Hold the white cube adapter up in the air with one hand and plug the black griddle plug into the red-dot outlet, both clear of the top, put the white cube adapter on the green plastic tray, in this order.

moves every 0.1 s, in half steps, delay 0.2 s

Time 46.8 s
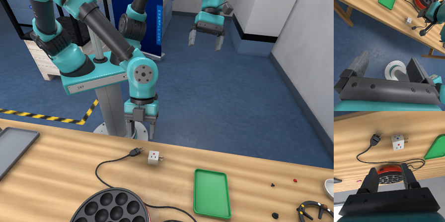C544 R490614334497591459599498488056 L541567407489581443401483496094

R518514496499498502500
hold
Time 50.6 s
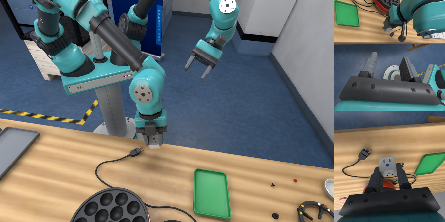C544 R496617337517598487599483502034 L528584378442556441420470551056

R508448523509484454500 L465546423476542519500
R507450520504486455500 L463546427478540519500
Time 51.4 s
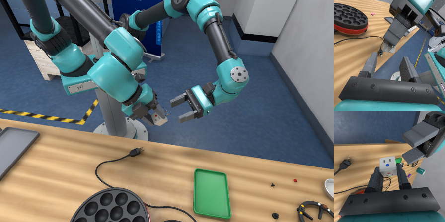C544 R499600344563577501576437516034 L512600352409526467460476589056

L496500499
hold
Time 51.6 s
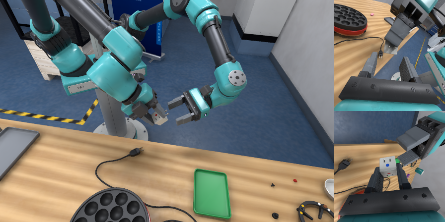C544 R499600344564577501576437516034 L511601351409526466460476589056

hold
hold
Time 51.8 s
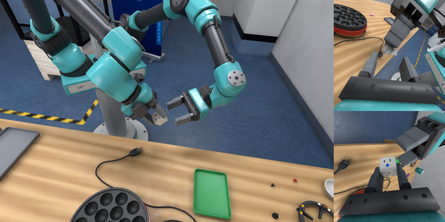C544 R499600344564577501576437516034 L511601351409526467461476589056

L494502498
L485502494
L473504489
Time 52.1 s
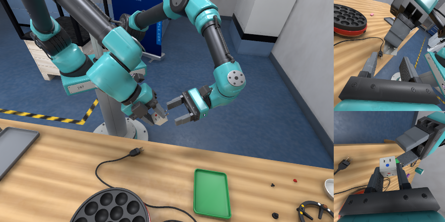C544 R499600344564577501576437516034 L511601351409526467460476589056

L464506488
L464508488498502499500
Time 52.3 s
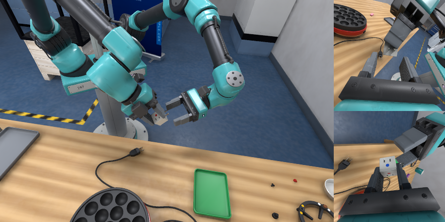C544 R499600344564577501576437516034 L508601350409526467461476589056

L470506490
L479504492500500500500
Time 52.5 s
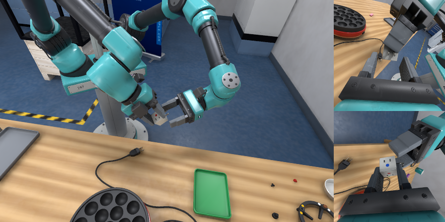C544 R499600344564577501576437516034 L504602349409526467461476589056

L488502496
hold
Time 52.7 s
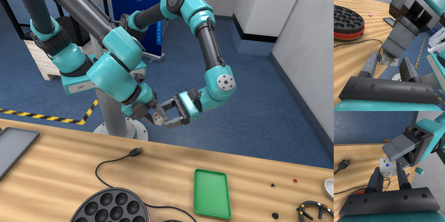C544 R499600344564577501576437516034 L501602348409526467461477589056

hold
L500500500500500500470
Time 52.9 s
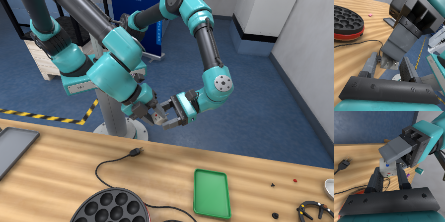C544 R499600344564577501576437516034 L500602347409526467461477589056

hold
hold
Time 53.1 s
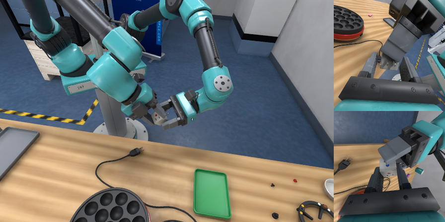C544 R499600344564577501576437516034 L500602347409526467461477589055

hold
hold
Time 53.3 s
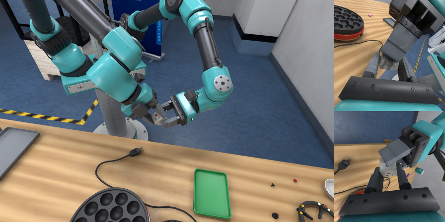C544 R499600344564577501576437516034 L500602347409526467461477589037

L500500500
hold
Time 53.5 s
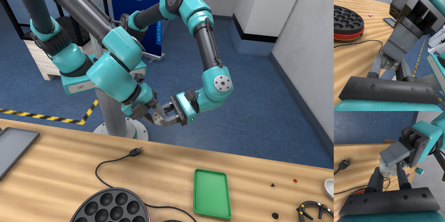C544 R499600344564577501576437516034 L500603347409526467461477589035

hold
R500500500500500500514
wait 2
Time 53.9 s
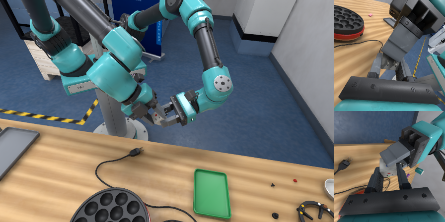C544 R499600344564577501576437516035 L500603347409526467461477589035

hold
R497496500
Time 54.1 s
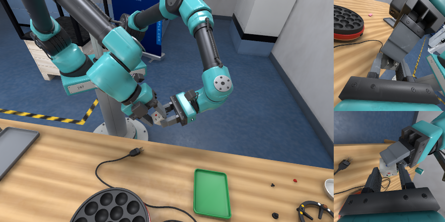C544 R499600344564577501576437516048 L500603347409526467461477589035

R490490500
R480482500502502501500
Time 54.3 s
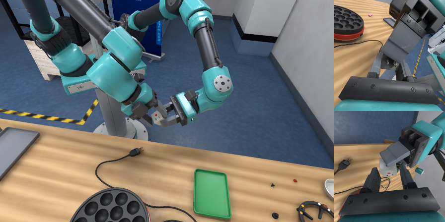C544 R499600344564577501576437516048 L500603347409526467461477589035

R470478497506504505500
R464488495514514511500 L500500500497502498500
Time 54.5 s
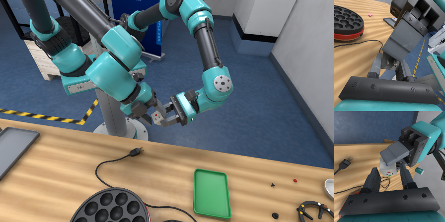C544 R497598344564577501576437515048 L500603347409526467461477589035

R462514491524526521500 L502500501492504491500
R462536487531536529500 L504502501482510481500
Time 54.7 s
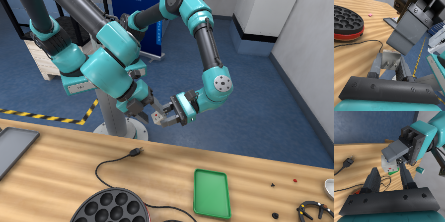C544 R494596344562578502578438511048 L500603347409526467461477589035

R463554482533546535500 L506502499469518471500
R466564482530552540500 L507504500459522461500
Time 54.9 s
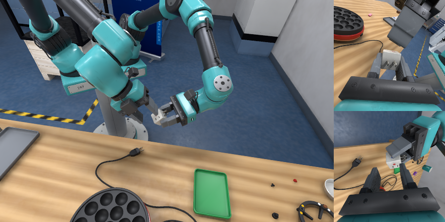C544 R490598343555583503583445496048 L501603348410529468462483591035

R465566483524556541500 L509504502452526454500
R465566483520560540500 L512504501447528450500
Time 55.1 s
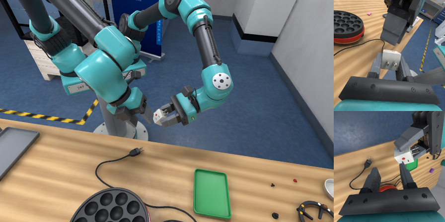C544 R486604341544590505587459475048 L501603347411535470468499595035

R466564482513560540500 L513504500447528450500
R466562482507560538500 L513502500447528450500
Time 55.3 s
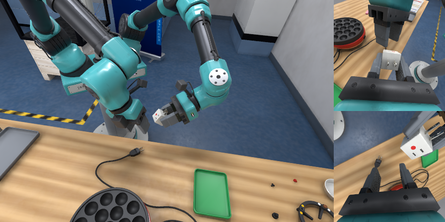C544 R482611339531595505585475453048 L503603348416546471480522595035

R468556483502556534500 L511502498447528450500
R475544486498544526500 L512502497447528450500
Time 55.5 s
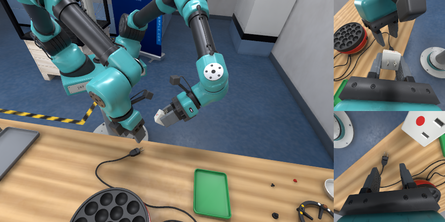C544 R478618337517598504575489434048 L504604348422555470495543590035

R486530492497530518500 L512502497447528450500
R492514497497516510500 L514500498449528451500
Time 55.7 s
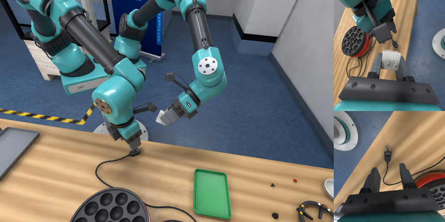C544 R475624335506600502561498421048 L505604347430562466514559579035

L512500497452526454500
L510498497457522460500
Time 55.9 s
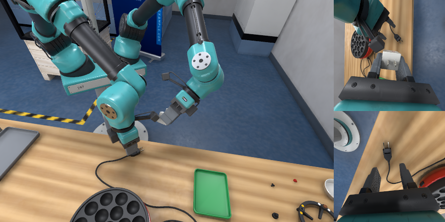C544 R473627335501600501553500415048 L507605347438567460534569564035

R500500500 L507500498469516471500
L506498499482510481500
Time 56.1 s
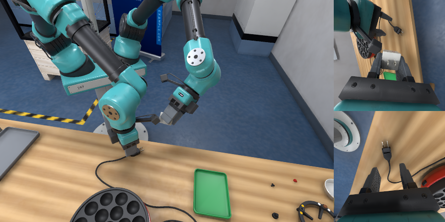C544 R473627335500600500553500415048 L508604347445570453551572547035

L503500500492504491500
L500500500497502498500
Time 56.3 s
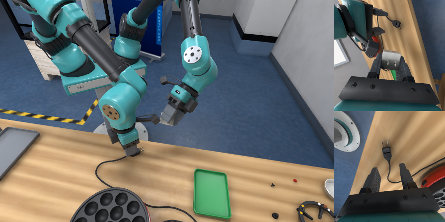C544 R473627335500600500553500415048 L509604346450570449560571537035

hold
hold
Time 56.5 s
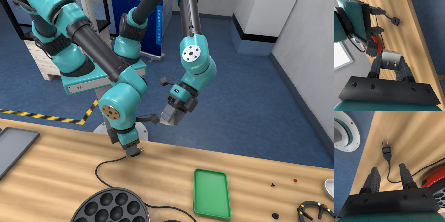C544 R473627335500600500553500415048 L509604346451570448562570535035

hold
R503508502
R508518506500502500500
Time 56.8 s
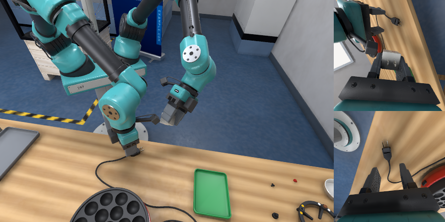C544 R473627335500600500553500415048 L509604346450570448562570535035

R513534510
R514546511500502500500
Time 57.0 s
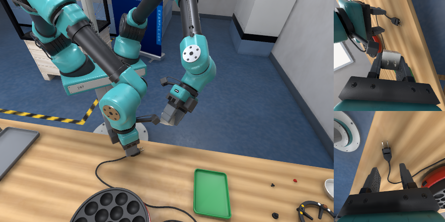C544 R474629335500600500552500415048 L509604346450570448562570535035

R511550508
R506546505
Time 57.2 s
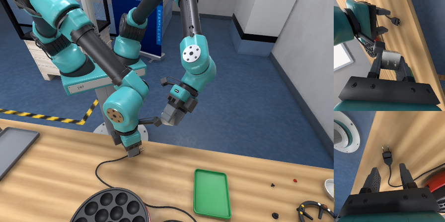C544 R476634337500600500552500414048 L509604346450570448562570535035

R503534502
R502520501
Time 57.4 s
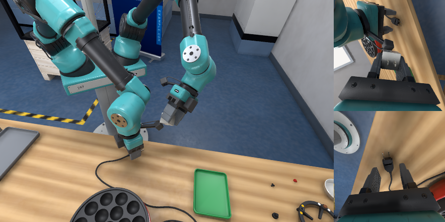C544 R476639337500600500551500414048 L509604346450570448562570535035

hold
R500504500
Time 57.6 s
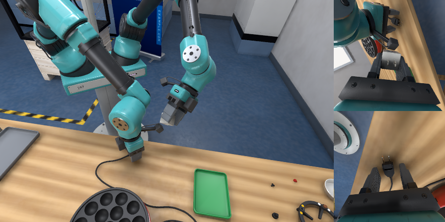C544 R476641337500600500551500414048 L509604346450570448562570535035

R500500500500500500466
R500500500
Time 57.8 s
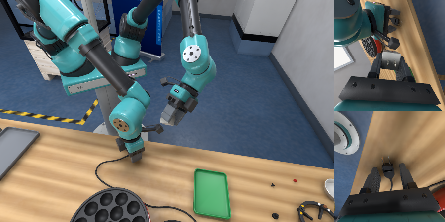C544 R476641337500600500552500414048 L509604346450570448562570535035

hold
hold
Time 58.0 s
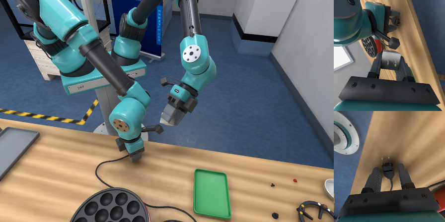C544 R476641337500600500552500414034 L509604346450570448562570535035

hold
hold
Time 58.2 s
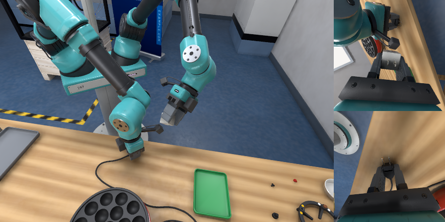C544 R476641337500600500552500414023 L509604346450570448562570535035

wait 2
R500492500
R502482501501502498500
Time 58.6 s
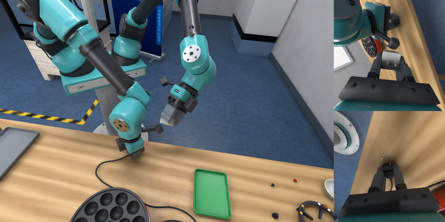C544 R476641337500600500552500414022 L509604346450570448562570535035

R505470506505508496500
R508462513512516491500
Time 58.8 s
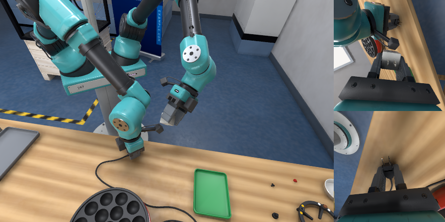C544 R477640337500600500551500414022 L509604346450570448562570535035

R512458524521526486500
R517458533529536482500
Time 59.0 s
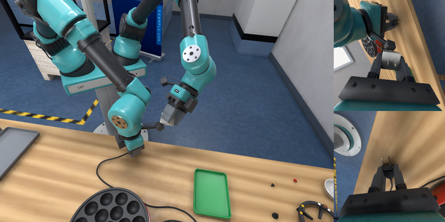C544 R477636339503600504546502411022 L509604346450570448562570535035

R523460540534544478500
R523460540538548476500
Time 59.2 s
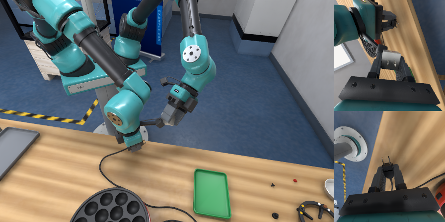C544 R479631342511599513535508407022 L509604346450570448562570535035

R524462538539548475500
R525460539538548473500
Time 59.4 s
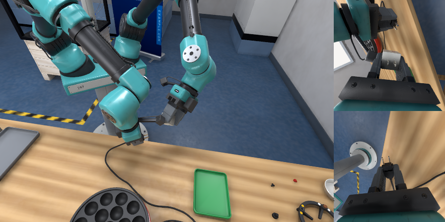C544 R482627347523595523519519404022 L509604346450570448562570535035

R525460539536548475500
R525460537537546475500
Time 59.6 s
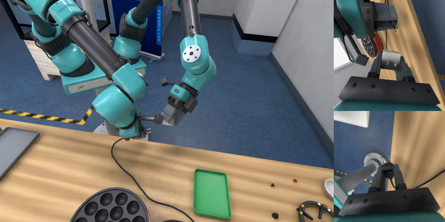C544 R485623351536588530504531405022 L509604346450570448562570535035

R524462528534540478500
R524468518528534483500
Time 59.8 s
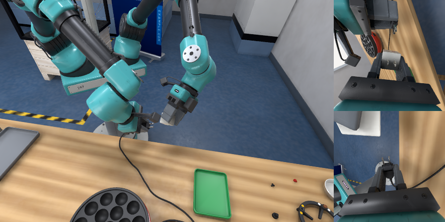C544 R487618355549580533491543410022 L509604346450570448562570535035

R524474505517522488500
R522480497508510493500
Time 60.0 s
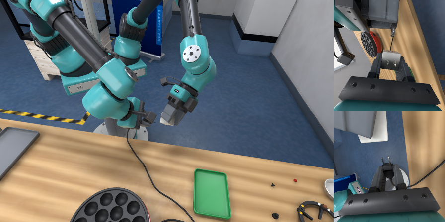C544 R490615357559573534483553417022 L509604346450570448562570535035

R516490495
R510496497
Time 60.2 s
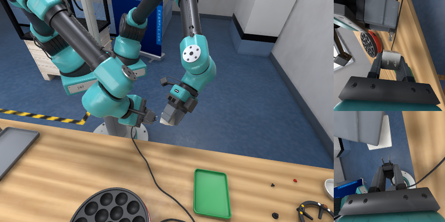C544 R493612357562571534481556419022 L509604346450570448562570535035

R502498497
R501498498
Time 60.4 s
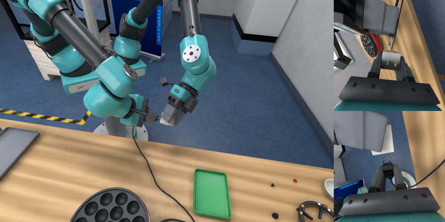C544 R494612356562570534481556419022 L509604346450570448562570535035

hold
hold
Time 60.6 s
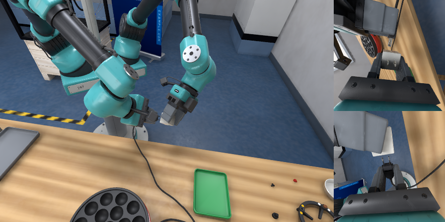C544 R494612356562570534481556419022 L509604346450570448562570535035

R501500498
hold
R500500500
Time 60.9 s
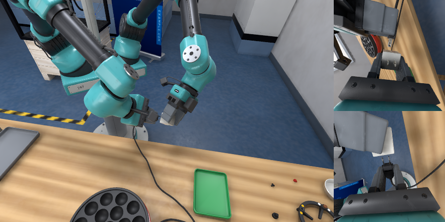C544 R494612356562570534481556419022 L509604346450570448562570535035

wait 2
R500498500502502501500
R501498498
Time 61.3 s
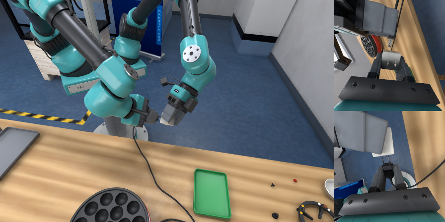C544 R494612356562570534481556419022 L509604346450570448562570535035

R504496498
R505494496
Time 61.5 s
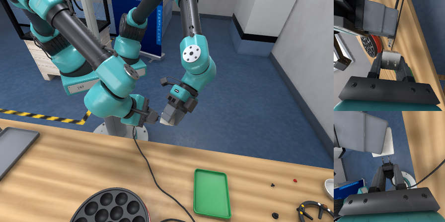C544 R494611356562570534480556420022 L509604346450570448562570535035

R505494496502500501500
R506496495
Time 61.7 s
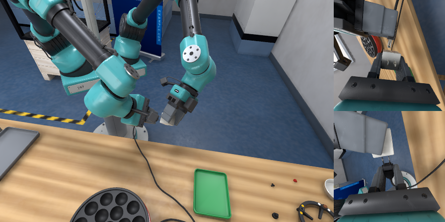C544 R495611356562571534480556420022 L509604346450570448562570535035

R508496496
R508496496
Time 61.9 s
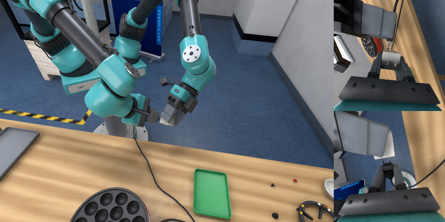C544 R495610355562571534479557420022 L509604346450570448562570535035

R509494494
R510494493
